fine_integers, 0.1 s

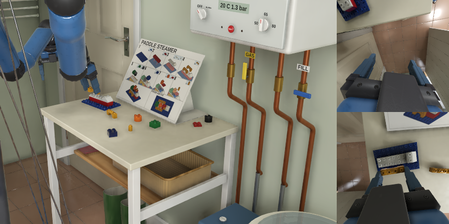R 557 164 76, 31 -4 -95, -13 -99 0, 62. L 536 376 104, 8 1 -100, -81 59 -6, 94. Base. Camera -801 -1161 677, 78 52 -35, 57 -82 2
55672,16417,7610,30736,-2033,4966,6242,53577,37622,10438,-13937,27258,-383,9400,0,0,0

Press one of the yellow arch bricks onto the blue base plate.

55663,16291,7541,30747,-2057,4972,5246,53578,37599,10454,-13935,27256,-384,9400,9,-1,0
